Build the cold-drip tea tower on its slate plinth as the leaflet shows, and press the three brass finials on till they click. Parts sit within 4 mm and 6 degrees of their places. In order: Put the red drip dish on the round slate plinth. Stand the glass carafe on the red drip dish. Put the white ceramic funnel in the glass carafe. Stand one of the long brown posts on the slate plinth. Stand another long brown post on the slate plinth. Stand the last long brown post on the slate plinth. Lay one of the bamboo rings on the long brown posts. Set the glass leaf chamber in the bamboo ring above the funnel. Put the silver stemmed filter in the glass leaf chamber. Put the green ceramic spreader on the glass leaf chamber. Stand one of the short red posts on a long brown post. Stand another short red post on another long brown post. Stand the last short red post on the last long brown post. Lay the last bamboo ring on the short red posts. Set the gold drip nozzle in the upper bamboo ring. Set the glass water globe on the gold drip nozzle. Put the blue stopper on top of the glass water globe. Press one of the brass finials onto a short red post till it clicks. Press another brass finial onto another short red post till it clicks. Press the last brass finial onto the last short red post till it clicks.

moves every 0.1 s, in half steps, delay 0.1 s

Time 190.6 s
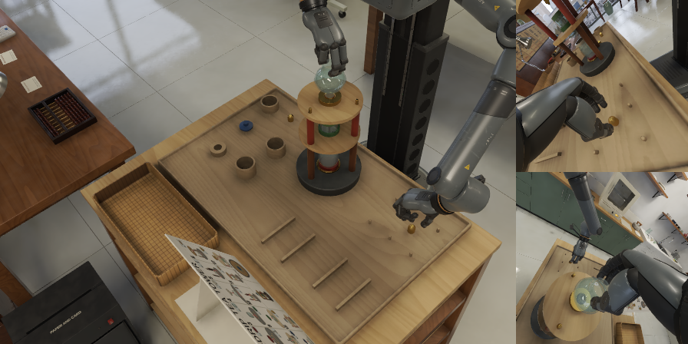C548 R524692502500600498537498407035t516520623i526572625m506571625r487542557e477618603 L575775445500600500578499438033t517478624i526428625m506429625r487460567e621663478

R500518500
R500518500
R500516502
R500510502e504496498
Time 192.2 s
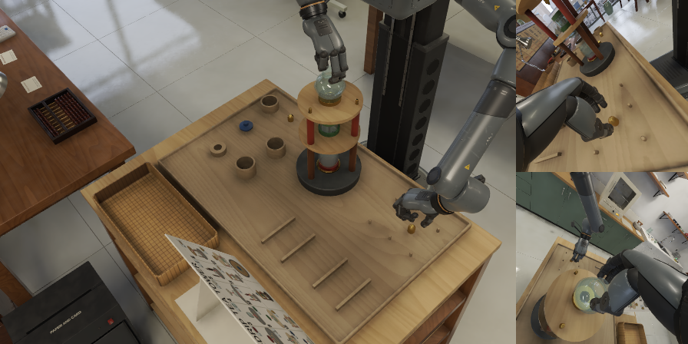C548 R524696502500600498537498407043t517516623i526576625m506575625r487542557e477618602 L575775445500600500578499438033t517478624i526428625m506429625r487460567e621663478

Rt500494500i501508500m500508500r500499505
Rr500499506
R500500500r500499505
Rr500500504
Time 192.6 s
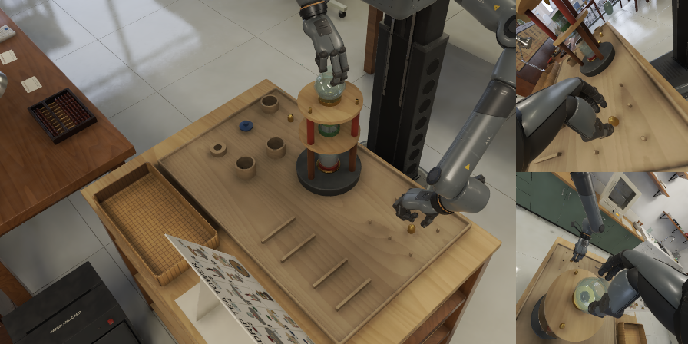C548 R524696502500600498537498407056t516510623i527583625m506583625r487540563e477618602 L575775445500600500578499438033t517478624i526428625m506429625r487460567e621663478

R500496500
R500480500r500500501
R498464502r500500501
R494464508
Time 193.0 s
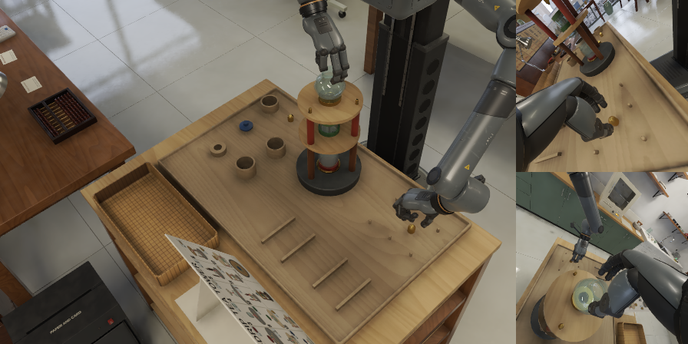C548 R524692502500600498537498407057t516510623i527583625m506583625r487540566e477618603 L575775445500600500578499438033t517478624i526428625m506429625r487460567e621663478

R485470517
R466474534
R446478549e475498563
R435496559502496500500e469508570
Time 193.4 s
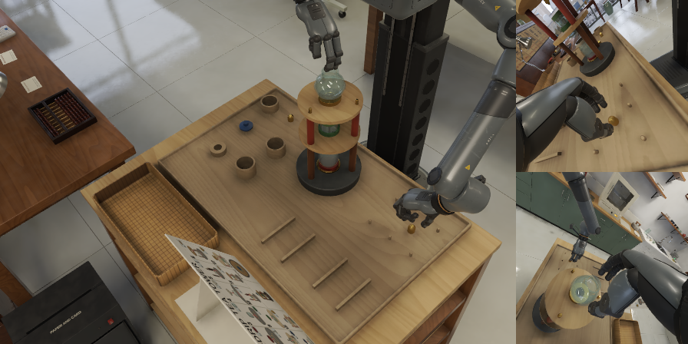C548 R519687507500600498537498407057t516510623i527583625m506583625r487540567e475617609 L575775445500600500578500438033t517478624i526428625m506429625r487460567e621663478

R433518561502494500500e467522568
R437544557502492500500e469532558
R440564549502492500500e472536545
R446576541502492500500e474540535
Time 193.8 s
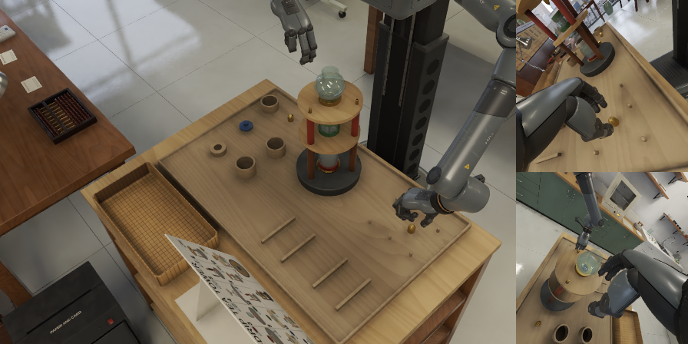C548 R503695520500600498542499409057t516510623i527583625m506583625r487540567e467623625 L575775445500600500578499438033t517478624i526428625m506429625r487460567e621663478

R452582538502490500500e477542529
R454584536500490500500
R456586536500492502500
R456586536502492502500
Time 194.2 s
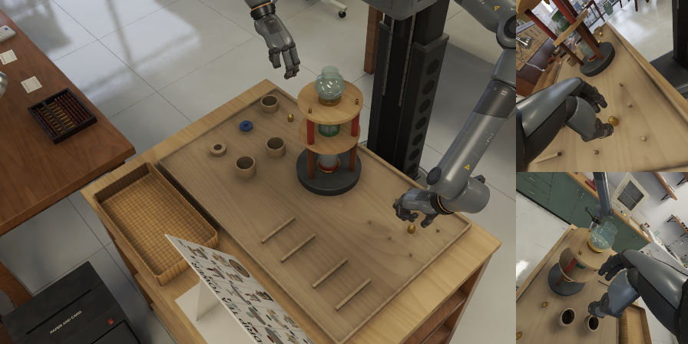C548 R494711527500600499548499412057t516510623i527583625m506583625r487540567e463630630 L575775445500600500578499438033t517478624i526428625m506429625r487460567e621663478

R456586536502492500500e485544517
R454586536500492500500e487544517
R454584534500492500500e489548517
R454584536500492500500e491550514
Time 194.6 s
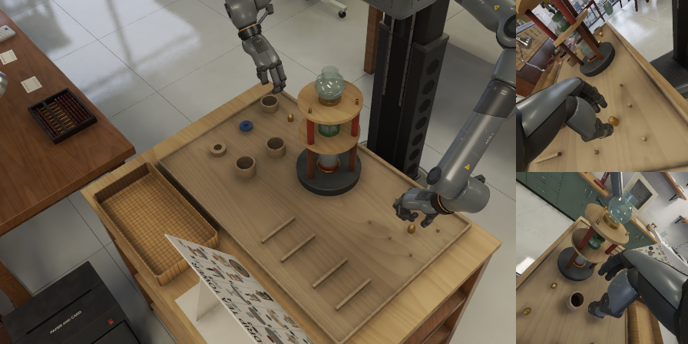C548 R484729535500600499553499415057t516510623i527583625m506583625r487540567e459640634 L575775445500600500578499438033t517478624i526428625m506429625r487460567e621662478

R454584538502492500500
R454580538502492502500
R454582540500492502500
R452582538500494500500
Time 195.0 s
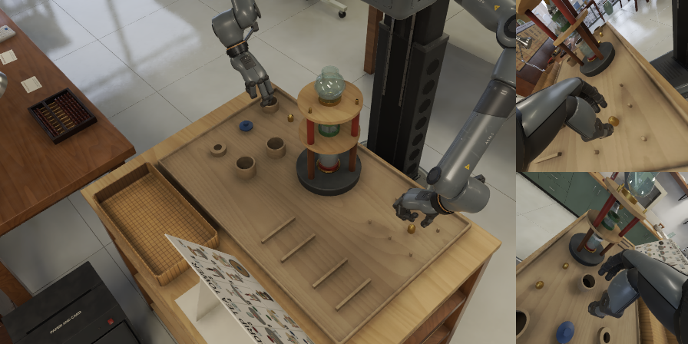C548 R474747543500600500558500419057t516510623i527583625m506583625r487540567e458652637 L575775445500600500578499438033t517478624i526428625m506429625r487460567e621663478

R452582540500496500500
R456580538e502550510
R462578534e504546504
R473566523e504540496
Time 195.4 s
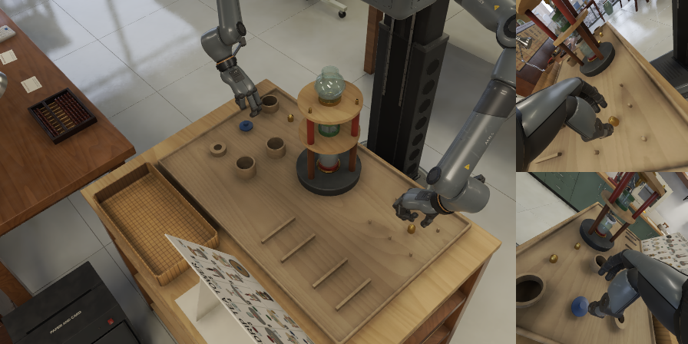C548 R464765551500600500560499420057t516510623i527583625m506583625r487540567e458664641 L575775445500600500578499438033t517478624i526428625m506429625r487460567e621663478

R487548513
R494524504
hold
hold
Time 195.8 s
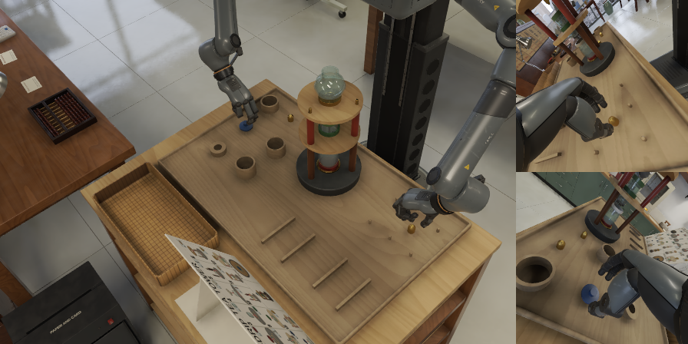C548 R461774554500600500560500420057t516510623i527583625m506583625r487540567e459671640 L575775445501600500578499438033t517478624i526428625m506429625r487460567e620663478

hold
hold
R498518498t500503500i500497500m500497500
R498534498t500509500i499491500m500492500
R498538498t500502500i500499500m500499500
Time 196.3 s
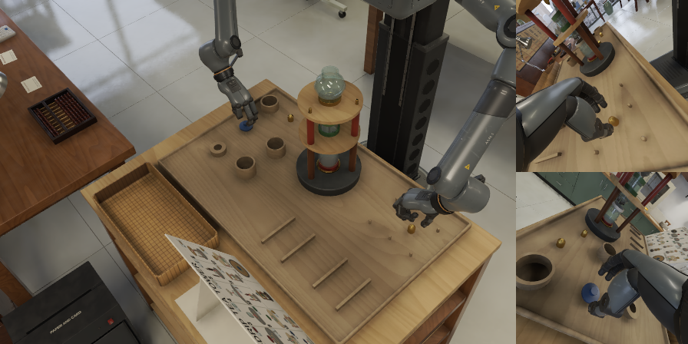C548 R461778554500600500560500420051t516512623i527580625m506580625r487540567e459674639 L575775445500600500578499438033t517478624i526428625m506429625r487460567e621662478

R498532500t501508500i500497500m500497500r500500499
R500518500500502500500t500502500i500497500m500496500r500499500
Rt500504500r500499500
R500500500t500503500i500495500m500495500r500500501
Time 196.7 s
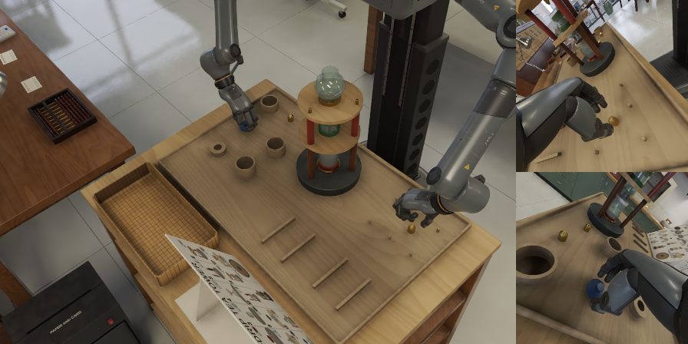C548 R461782553500600500559500420041t517518624i526576625m506575625r487540567e460677638 L575775445500600500578499438033t517478624i526428625m506429625r487460567e621662478

Rt500504500i500498500m500498500r500501500
Rt501511498i500495499m500495498r500501498
Rt500499500i500499500m500499500r500500499
Rt500504500i500497500m500497500r500500499
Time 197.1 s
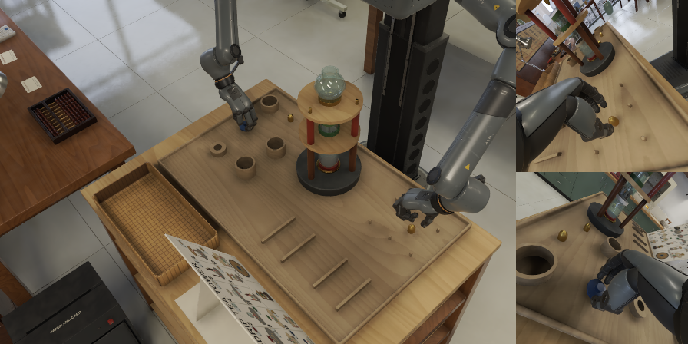C548 R461782553500600500559500420031t517524623i526572624m506571624r487541566e460677638 L575775445500600500578499438033t517478624i526428625m506429625r487460567e621662478

Ri500497501m500497501r500500501
Ri500496500m500496500r500500501
Rt500503500i500495500m500495500
Rt500503500i499494500m500495500
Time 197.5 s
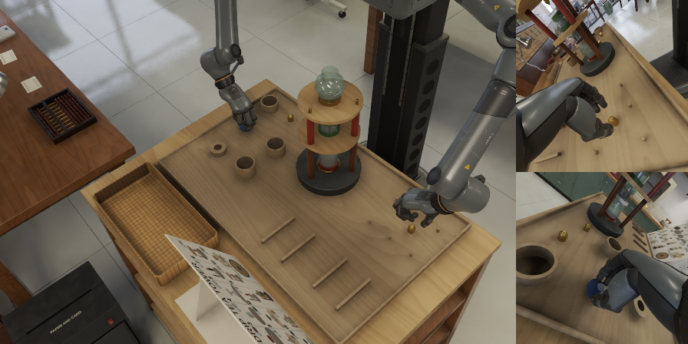C548 R461782553500600500559500420026t517526623i526569625m506568624r487540566e460677638 L575775445500600500578499438033t517478624i526428625m506429625r487460567e620662478

Rt500503500m500495500
Rt500503500i499495500m500495500
Rt500503500i499494500m500495500
Rt500503500i499494500m500495500
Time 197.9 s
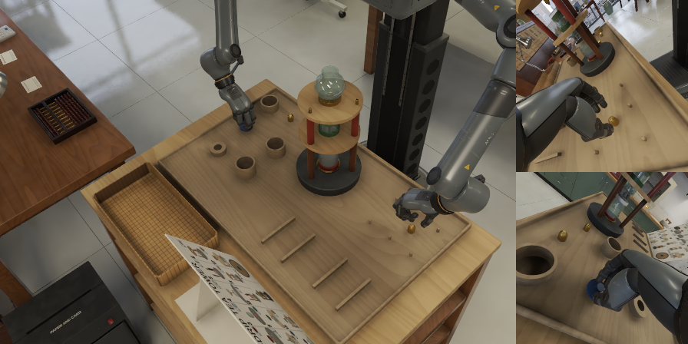C548 R461782553500600500559500420017t517529623i525563625m506562624r487540567e460677638 L575775445500600500578499438033t517478624i526428625m506429625r487460567e620662478

Rt500504500i499494500m500495500
Rt500499500i500498499m500495500
Ri500499499m500495500
Rt500506499i500495499m500498499
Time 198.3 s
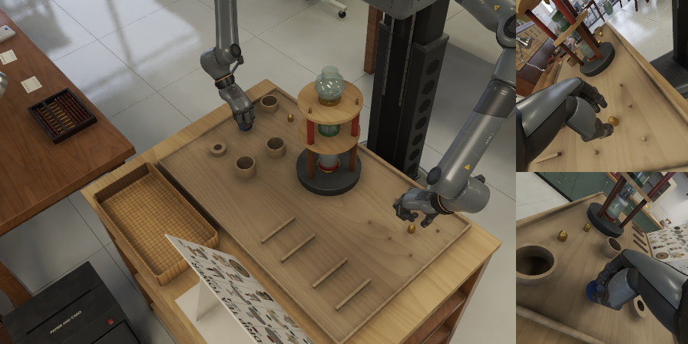C548 R461782553500600500559500420012t517528624i525558625m506556625r487540567e460677638 L575775445500600500578499438033t517478624i526428625m506429625r487460567e620662478

Rt501514496i499493498m500497497r500500497
R500496500t501516496i499492498
R504472498i499492497m500495498r500500497
R508444492i499491497r500500497e490454504
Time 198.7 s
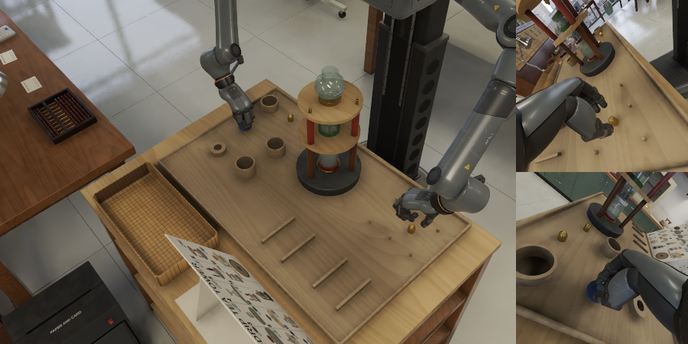C548 R461781553500600500559500420009t516531623i524557625m506557624r487540564e460677638 L575775445501600500578499438033t517478624i526428625m506429625r487460567e620663478

R521424479m500494498r500500497
R537414468500502500500t502515496i499490497m500494497r500500497
R546412460500506500500r500500497
R548414456500508500500t503517495i499490496m500493497
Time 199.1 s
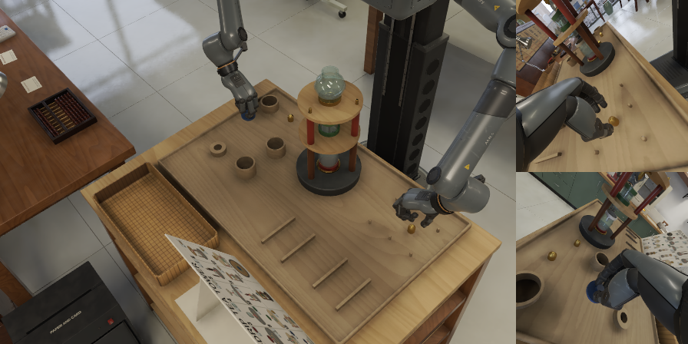C548 R466764548500600499558500419008t516531623i524557625m506556624r487540561e458666638 L575775445501600500578499438033t517478624i526428625m506429625r487460567e621663478

R550416456500508498500t503519494i499489495r500501497e501434476
R550416458500508498500
R548414460502508500500
R546410462500508500500m500493496r500501499
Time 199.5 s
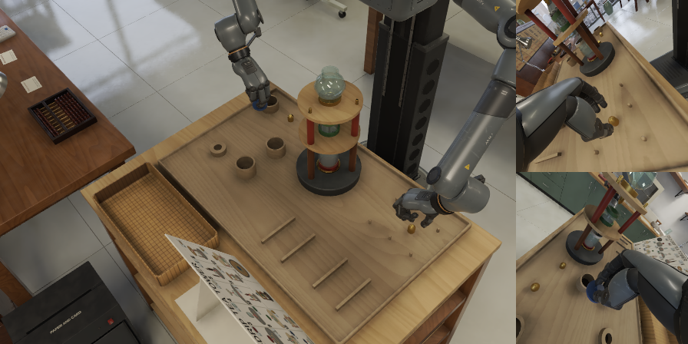C548 R478744538500600500553500415008t516532623i524557625m506556624r487541557e458648633 L575775445501600500578499438033t517478624i526428625m506429625r487460567e621663478

R544410464500508500500e511436481
R542408466500508500500
R541408468500508500500
R541408470500508500500
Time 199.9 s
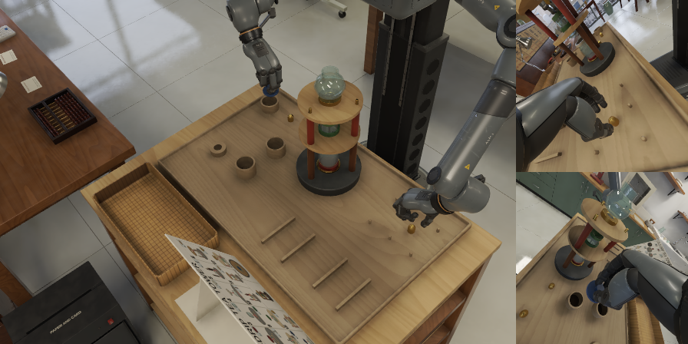C548 R486726531499600500548500412008t516532623i524557625m506556624r487542557e460638630 L575775445500600500578499438033t517478624i526428625m506429625r487460567e621662478

R539404472500508498500e518450493
R539404472500508498500
R541406470500508500500
R543408470500508500500
